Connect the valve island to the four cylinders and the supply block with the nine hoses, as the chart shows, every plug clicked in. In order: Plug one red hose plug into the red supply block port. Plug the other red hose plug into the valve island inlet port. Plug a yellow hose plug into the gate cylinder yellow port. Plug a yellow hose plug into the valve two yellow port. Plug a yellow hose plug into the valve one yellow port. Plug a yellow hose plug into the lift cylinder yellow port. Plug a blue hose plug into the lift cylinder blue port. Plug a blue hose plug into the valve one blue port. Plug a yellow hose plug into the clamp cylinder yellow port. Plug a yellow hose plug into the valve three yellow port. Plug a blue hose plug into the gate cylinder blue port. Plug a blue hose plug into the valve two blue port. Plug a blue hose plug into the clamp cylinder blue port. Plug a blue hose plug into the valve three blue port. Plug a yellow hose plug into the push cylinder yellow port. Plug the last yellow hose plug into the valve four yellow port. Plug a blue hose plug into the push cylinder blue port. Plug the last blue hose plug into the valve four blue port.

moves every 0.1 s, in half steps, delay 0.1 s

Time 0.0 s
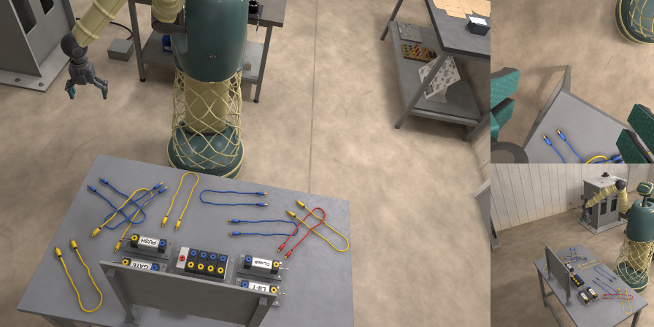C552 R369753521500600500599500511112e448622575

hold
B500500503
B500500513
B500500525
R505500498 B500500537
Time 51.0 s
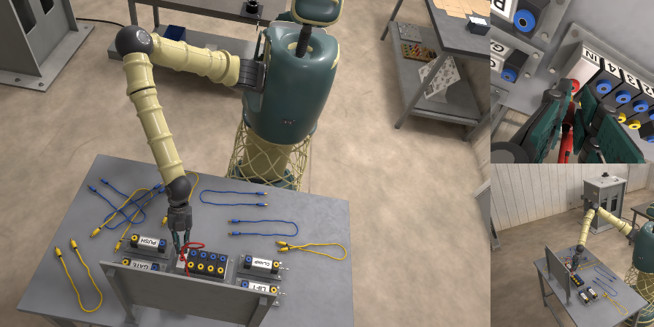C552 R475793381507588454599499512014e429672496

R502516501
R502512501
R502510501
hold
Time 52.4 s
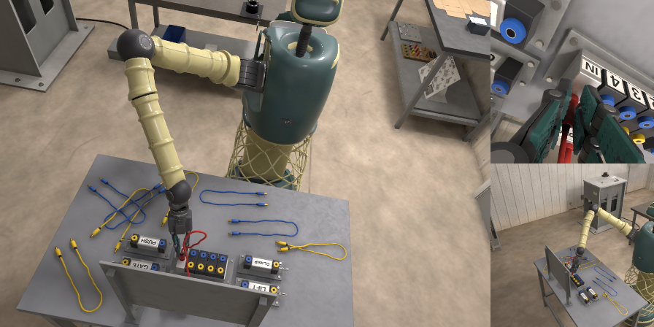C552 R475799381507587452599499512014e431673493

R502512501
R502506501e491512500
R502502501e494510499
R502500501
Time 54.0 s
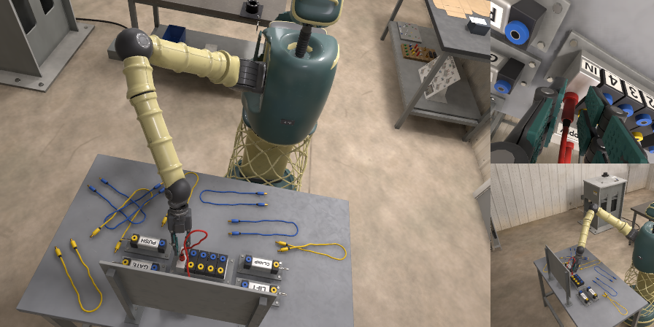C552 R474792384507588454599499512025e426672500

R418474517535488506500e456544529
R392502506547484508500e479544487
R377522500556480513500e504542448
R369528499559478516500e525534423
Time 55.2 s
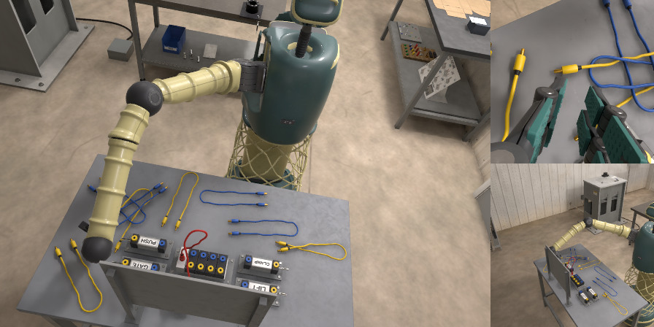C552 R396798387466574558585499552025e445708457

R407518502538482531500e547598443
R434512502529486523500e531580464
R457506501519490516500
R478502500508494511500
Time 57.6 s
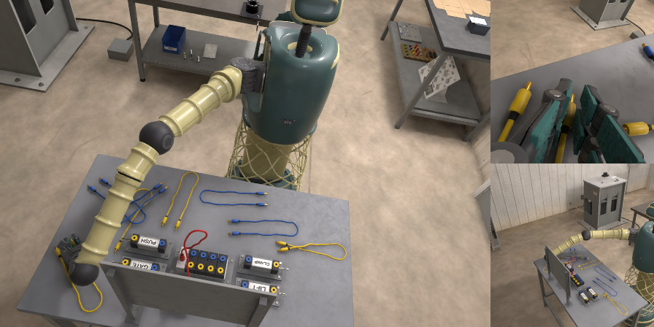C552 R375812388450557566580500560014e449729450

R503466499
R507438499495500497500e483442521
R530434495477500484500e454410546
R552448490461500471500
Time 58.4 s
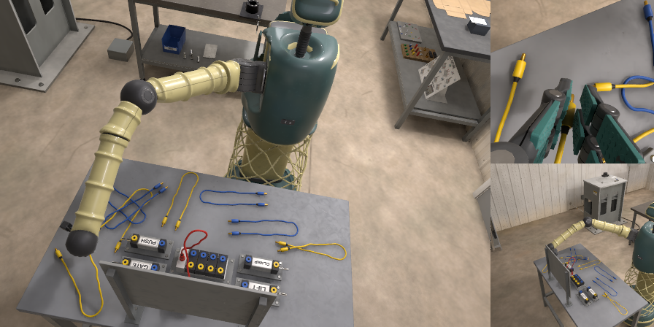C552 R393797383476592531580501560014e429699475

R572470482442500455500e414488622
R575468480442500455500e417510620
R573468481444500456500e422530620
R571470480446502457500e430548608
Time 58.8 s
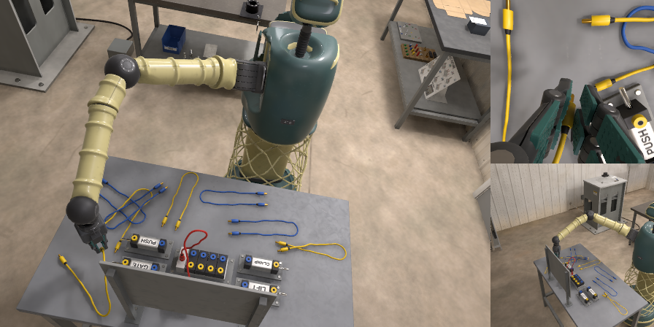C552 R409791379506599490580501561014e413699500

R565474481451502460500
R557480484457500465500
R544484489466500474500
R530488493475500483500
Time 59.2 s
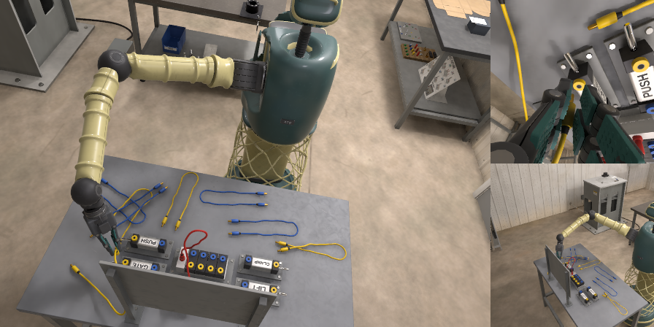C552 R421787375529587461580500560014e403709516

R518492496485500490500
R510498498494500495500
hold
hold
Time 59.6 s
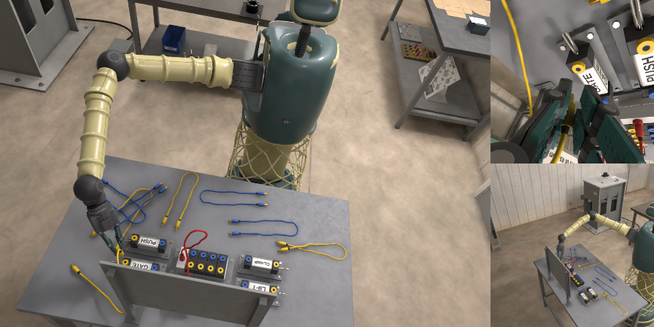C552 R423786375534583455580500560014e401712518

hold
R503500499
R503500499
R502508501498500499500
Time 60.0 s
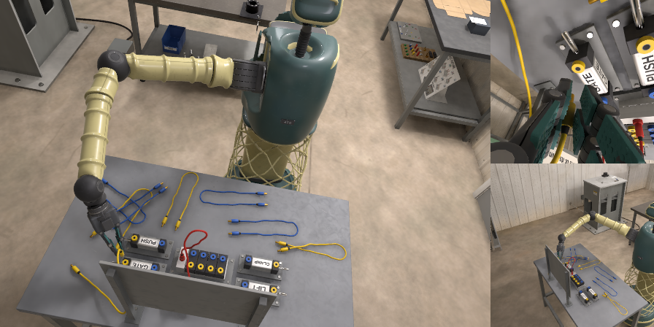C552 R423786375533583455580500560014e402712518

R504526502496500498500
R504536500496500498500
R503538499
R502534501
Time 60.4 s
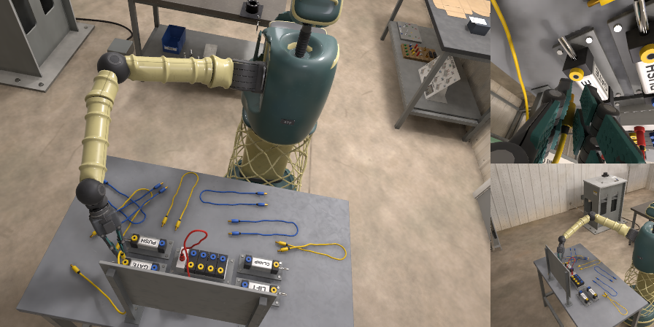C552 R424793375535582454580500560014e401714518

R501528503
R499520502
R500516500
R502512501
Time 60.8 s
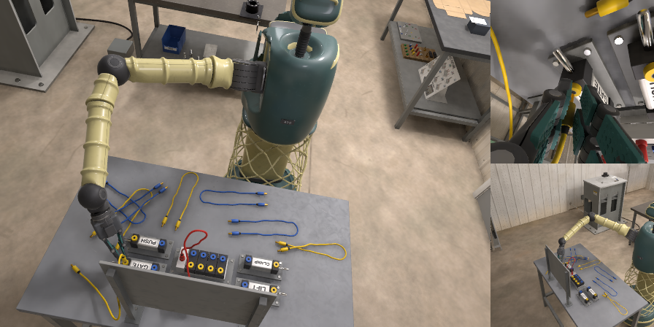C552 R423798375535582454580500560014e401716517

R502508501
R502506501
hold
hold
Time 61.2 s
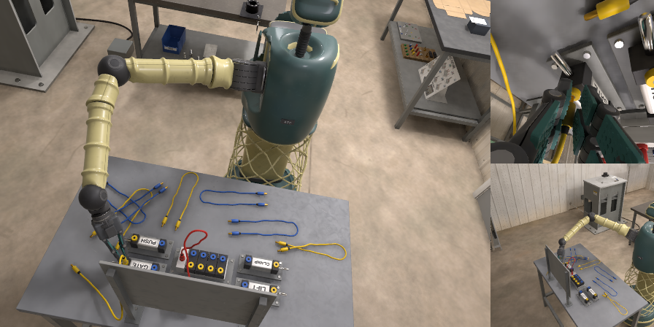C552 R423799375535581453580501560014e401716517

hold
hold
hold
hold
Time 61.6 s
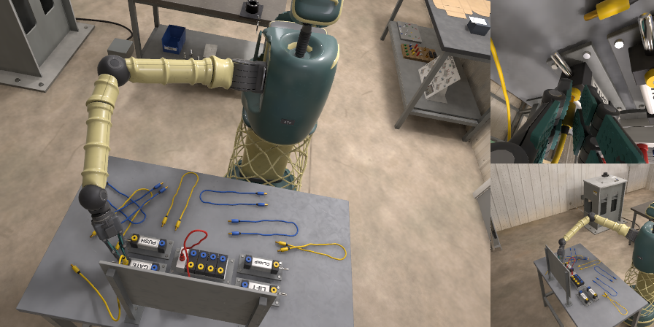C552 R423799375535581453580501560014e401716517

R503514499
R503524499
R503530499
R500530500
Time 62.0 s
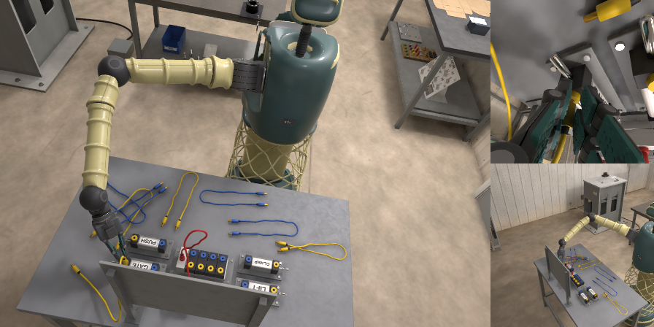C552 R424801375535580452580501560014e401717516

R503530499
hold
R503514499
R503506499
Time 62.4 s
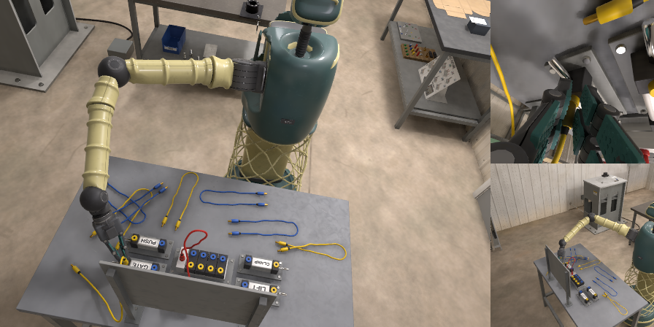C552 R424802375535580452580501560014e401718516

R503504499
R503500499
hold
R500500500
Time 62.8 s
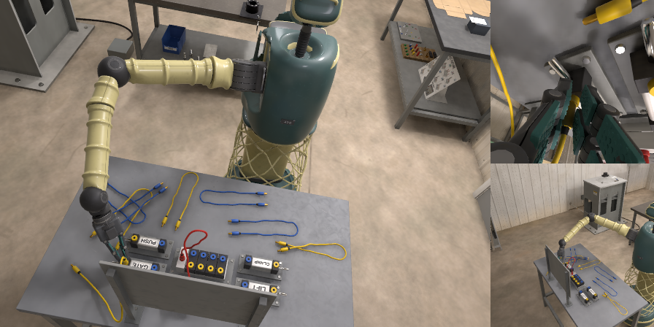C552 R424802375535581453580500560014e401717516

hold
hold
R502502501500500500511
hold
R500500500
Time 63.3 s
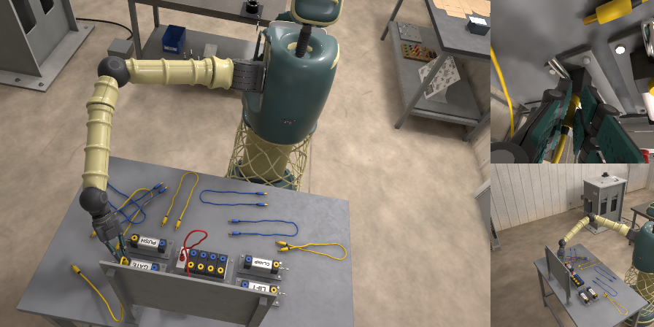C552 R424803375535581453580500560023e401717516

hold
R498482508e495502513
R491458518e491500527
R475446523508498506500e496484521
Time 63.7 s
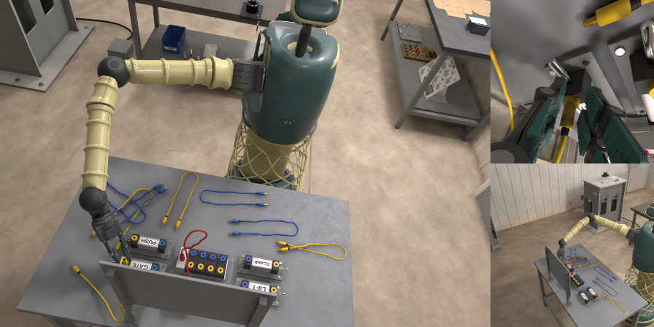C552 R423800376535581453580500560025e400717519

R461450516522494518500e513462484
R453474499535492529500
R450504484546490537500
R448520474551490541500
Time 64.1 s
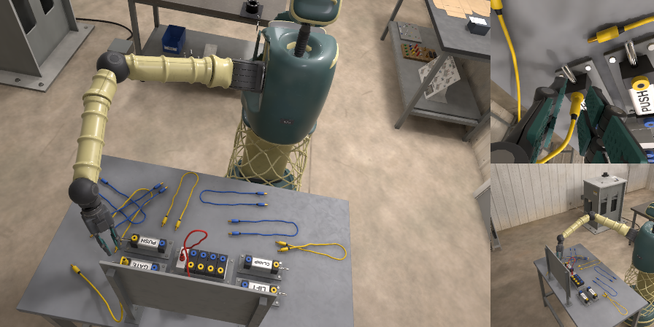C552 R413793378524592470577501564025e407707507

R452522471551488546500
R451520473550488548500
R450516475549488549500
R449516472548488551500
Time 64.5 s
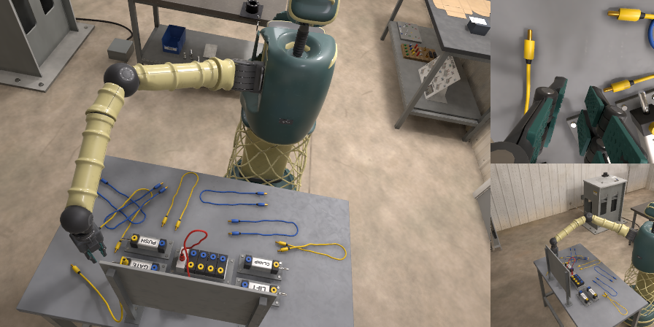C552 R400797373493600507572500570025e427701477

R446520473546488550500e602558372
R446522477541488548517
R448524483535490542500
R461520485528492534500
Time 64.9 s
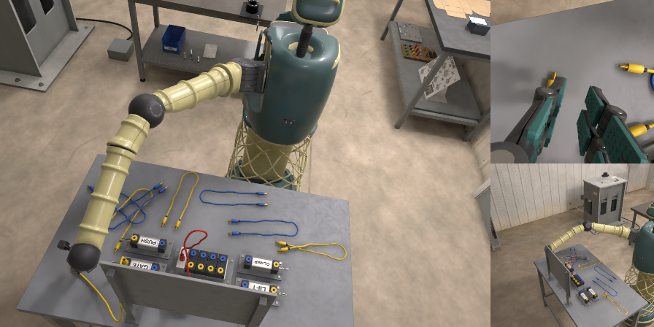C552 R391800368463587533566500575030e443710458

R479512487520494526500
R492504494512496517500
R496500498506498510500
hold
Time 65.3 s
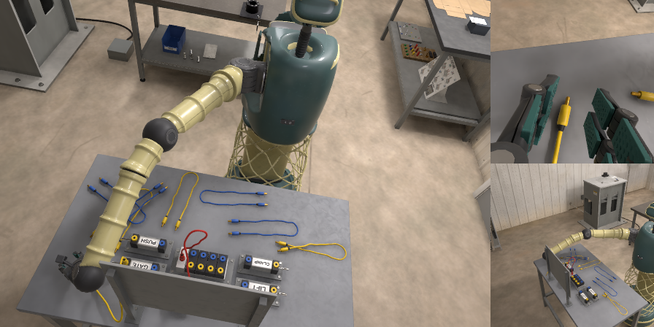C552 R384802365446572544563500578042e454724447

hold
R499500502
hold
hold
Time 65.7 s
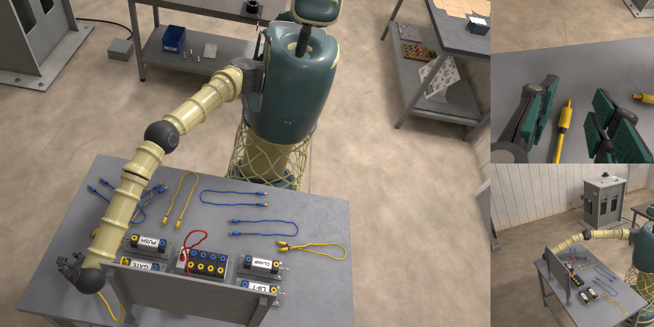C552 R384803365445571544563500578042e454724447

R502498501
R502500501500500500486
R502504501498500499500
R502512501
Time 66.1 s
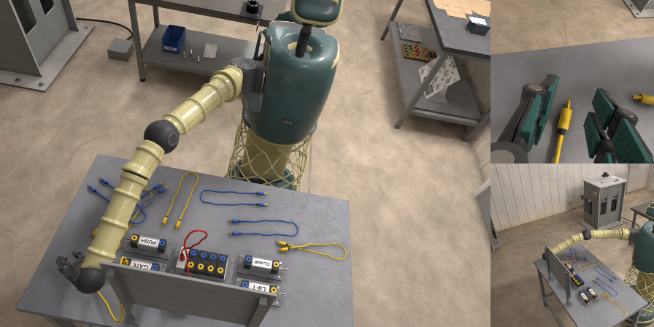C552 R384803365445571544563500578041e454724447

R501516503499498497500
R504518502499498497500
R504522502
R502526501
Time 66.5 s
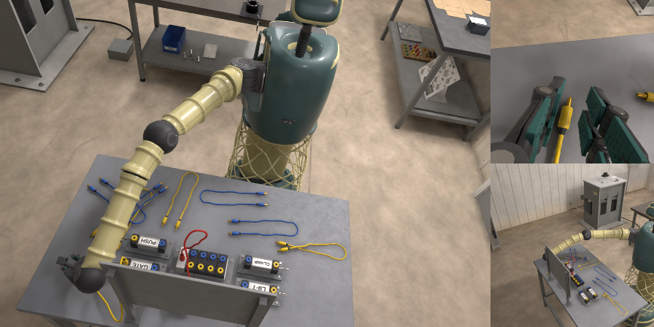C552 R384807365446572543562500578028e454726447

R500524500
R500516500
R502508501
hold
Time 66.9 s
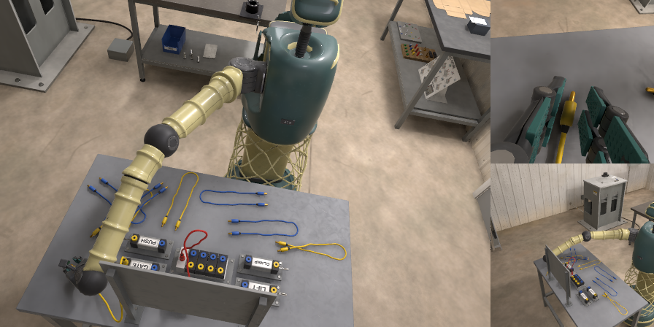C552 R383812365446572543562500578028e454729447

hold
hold
hold
R502500501500500500479
hold
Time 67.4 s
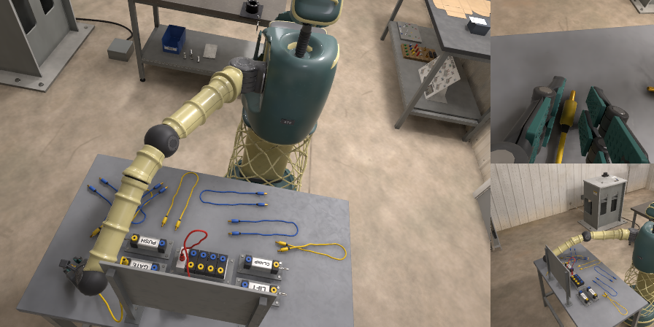C552 R384812365446572543562500578025e454729447

hold
hold
hold
hold
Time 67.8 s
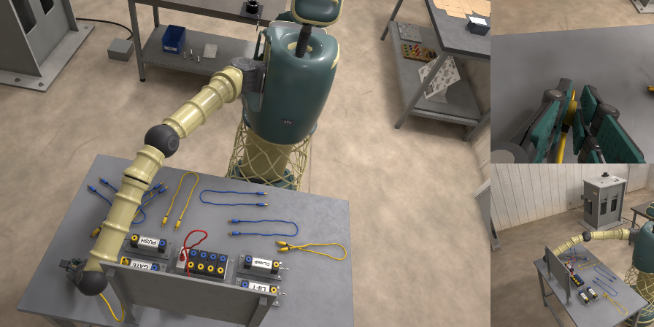C552 R384812365446572543562500578014e454729447

hold
R501478503
R500460509
R495454531500506500500e471450526
R490462555500512500500
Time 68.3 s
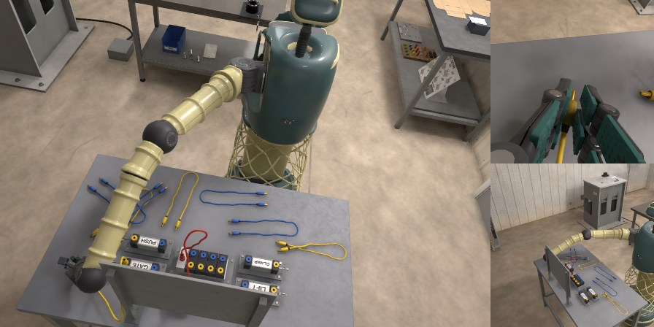C552 R383806368446572544563500577014e451722449

R486486567502522501500
R486510567504528502510
R488532550504524502500
R494542530502516501500
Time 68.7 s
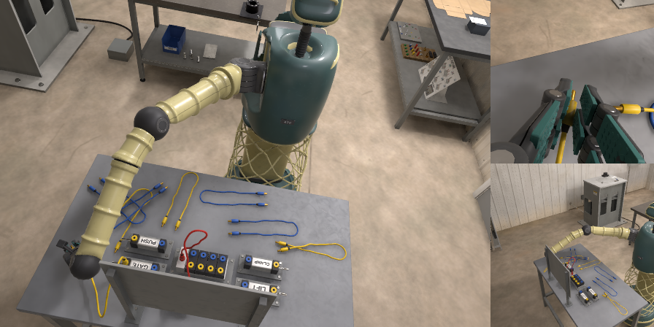C552 R380807381453571553575500566024e445718455

R496536516
R499526506504502502500
R503514499512500511489
R506508496526500520500
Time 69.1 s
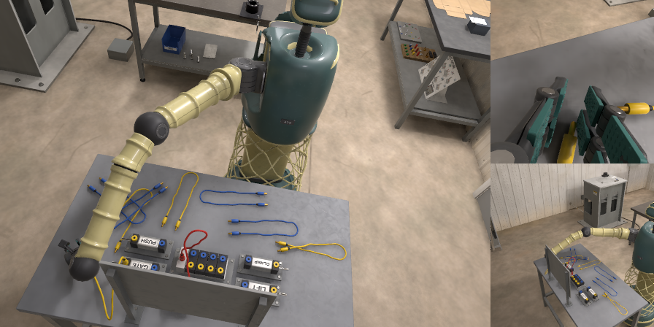C552 R379812383453567557577500564024e447724452

R506510492537500528500
R505510494542500532500
R506512496532500525500
R504514497519498516494
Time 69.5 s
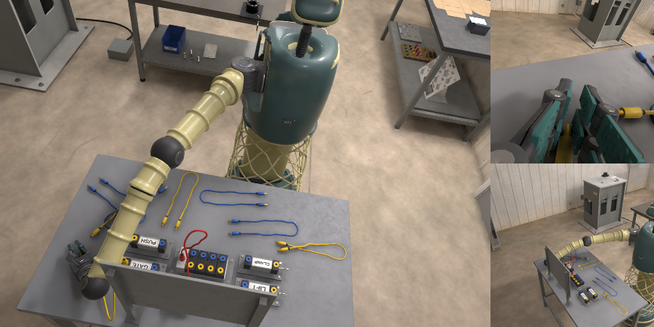C552 R381812382442540571578499563013e461746443

R502514496509498509500
hold
hold
hold
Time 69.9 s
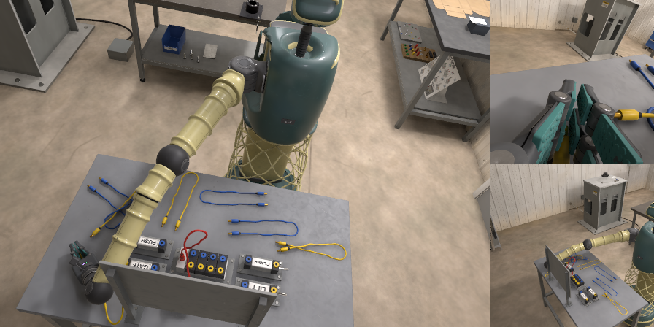C552 R381812382440535572577500564006e462750442

hold
R499508497492500494500
R497500501483500485500
R496498503475500478500
R497494505470500476524
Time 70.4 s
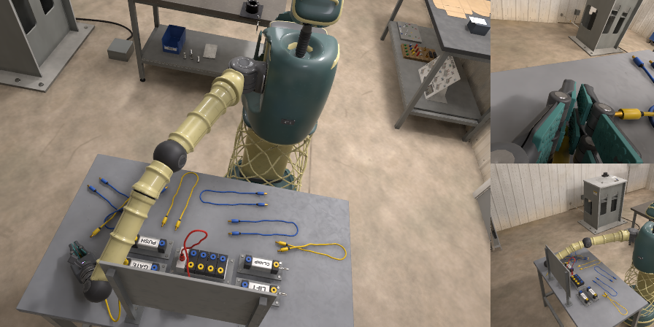C552 R381812382442542570577500564006e459742443

R499490506472500479500
R501486503479500483500
R511478488488502489500
R520464474496502496512
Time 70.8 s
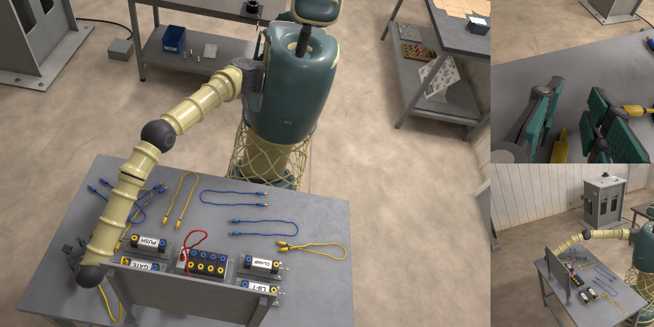C552 R380811383450562560577500564030e450725449

R528456467
R529456470
R518472482
R505490494
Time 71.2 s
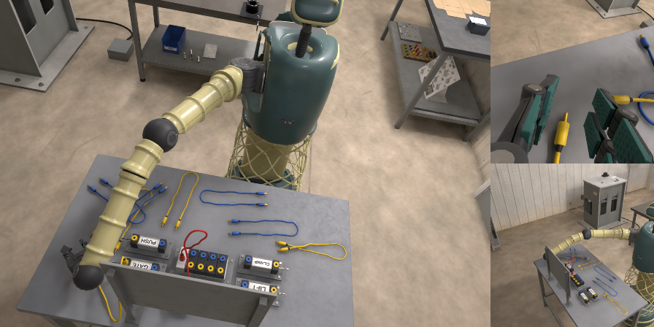C552 R386802376452565559577500564042e454723447

R500500500
R504500497
hold
R504500500501498503489
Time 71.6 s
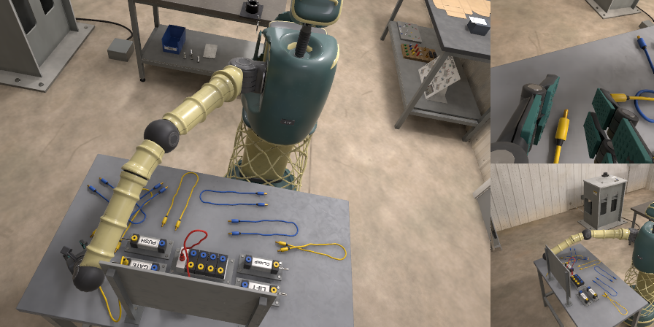C552 R386802375452564559577499563042e455723447

R506516496507498508500
R512532490514498512500
R511538492513498509500
R504534500
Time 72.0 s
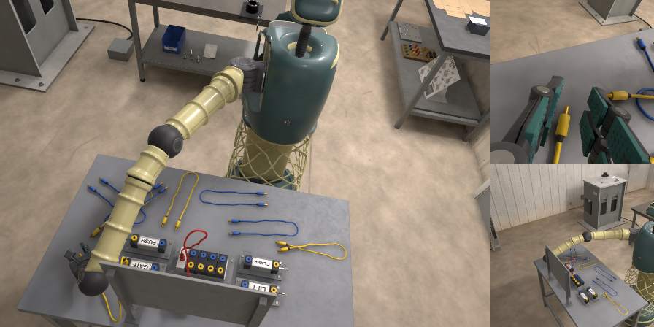C552 R388806374447558563576499565031e460733443

R500524504499500502500
R501516503
R504508497
R504504497
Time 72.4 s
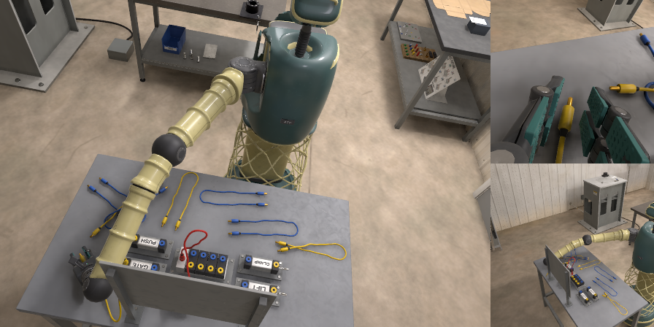C552 R388811374447557563576500565031e461736442

hold
R500498504
hold
hold
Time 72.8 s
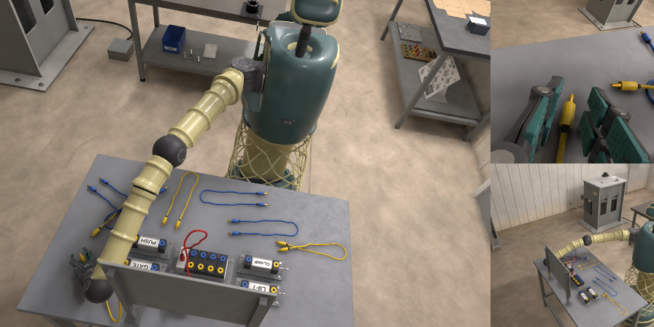C552 R388811374447557563576500565031e461736442

R500500500500500500497
R500504500500500500476
hold
hold
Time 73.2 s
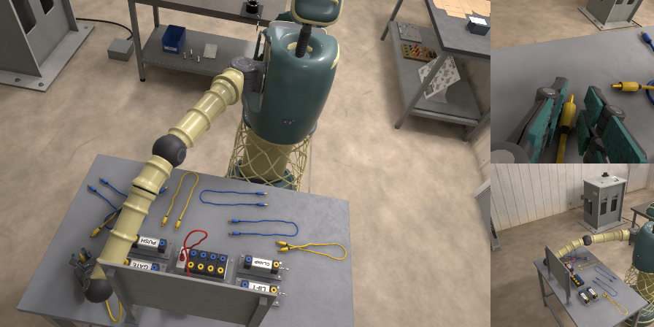C552 R387812374447557563576500565014e461737442

hold
hold
hold
R504470502
R509440505496504498500
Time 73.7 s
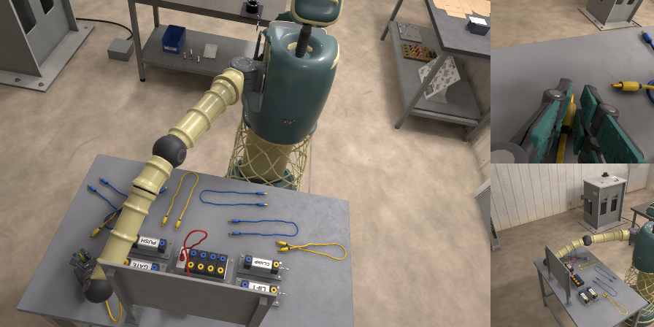C552 R388810374446556563576500565014e460734443

R530428515483522489500
R553438529470538480500
R568452534463546477500
R579464533458548477500e423392582
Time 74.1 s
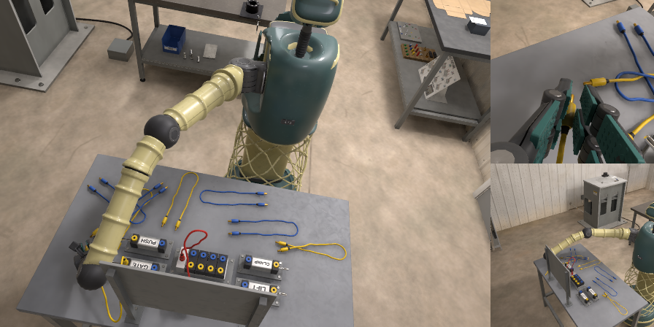C552 R397798380468573560589502546014e451712451

R591470533455550482500e419396598
R600470533454550486500
R613468528454550488500
R621468523455548491500
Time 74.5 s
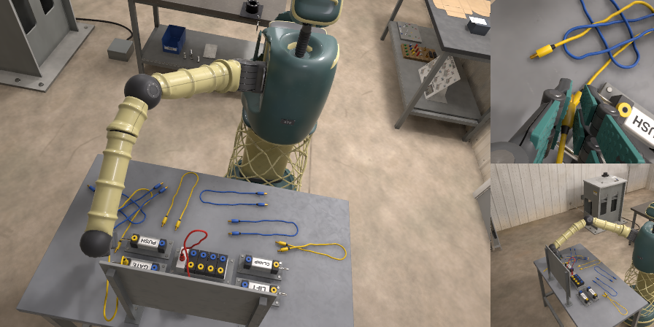C552 R415793386491591541599503515014e439694468

R624470520457544496500e460428596
R627472515460542500500e478432583
R631474508461540503500e504430558
R633476502462540505500e530422538
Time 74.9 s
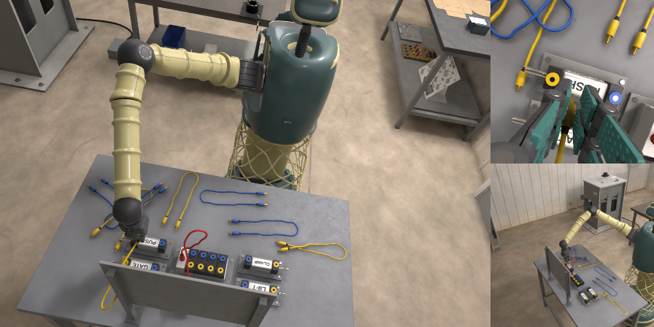C552 R445787389500600508598502479014e432673490

R631480497464538509500e561414513
R626484494465538512500e592408490
R618488488468536515500e596424479
R609490483472532515500e582452470
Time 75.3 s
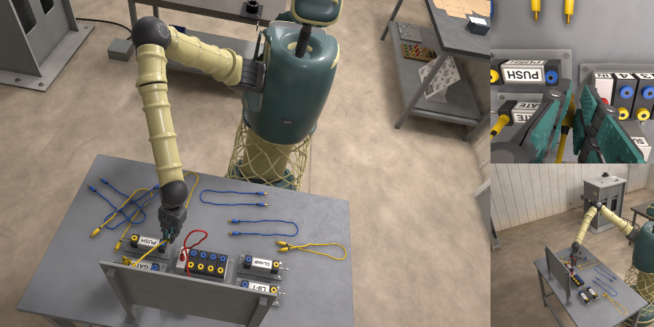C552 R472783388489598483587502451014e450655489

R603496478474532516500e574472459
R600500465473532518500e575490444
R600500457475532519500e577506431
R592500450478530518500e597506428
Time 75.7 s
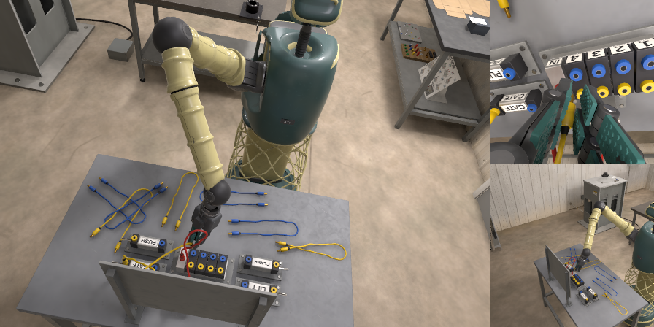C552 R494783381470591470573501432014e467652478

R577504449480528517500e617500432
R555504458487520513500e616494449
R537502472493512510500e589494466
R517500484496506504500
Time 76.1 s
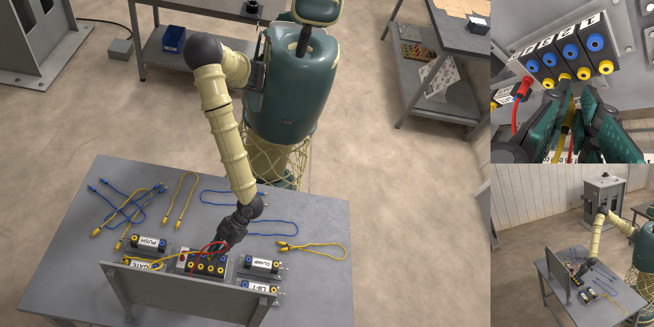C552 R507783372456583467561501421014e489651466

R505500494
hold
hold
hold
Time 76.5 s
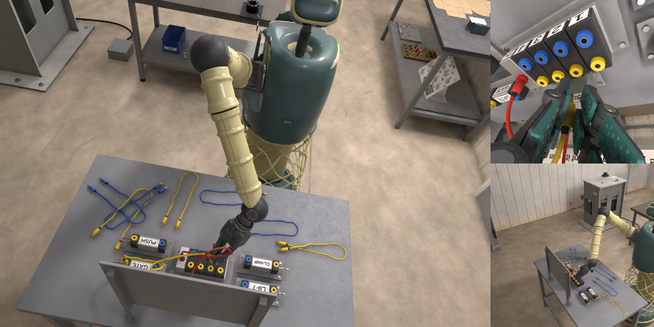C552 R507783371455583466560500420014e491652465

hold
R497500501499502502500
R495502502
hold
